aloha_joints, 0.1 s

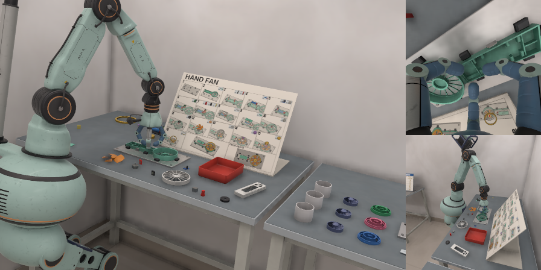R joints 25 13 128 9 30 -63, 313 -158 32, 0 0 -100, 87 50 0, 32, tips 0 -24 133, 21 12 133, -21 12 133. Torso joints 168. Base. Camera -1092 -1137 646, 84 44 -30, 49 -87 9
[0.438, 0.221, 2.226, 0.159, 0.521, -1.095, 0.22, 0.000, -0.024, 0.133, 0.021, 0.012, 0.133, -0.021, 0.012, 0.133, 0.168, 0.000, 0.000, 0.000]

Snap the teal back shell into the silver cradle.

[0.438, 0.221, 2.226, 0.160, 0.521, -1.096, 0.14, 0.000, -0.018, 0.130, 0.012, 0.007, 0.128, -0.013, 0.007, 0.128, 0.168, 0.000, 0.000, 0.000]
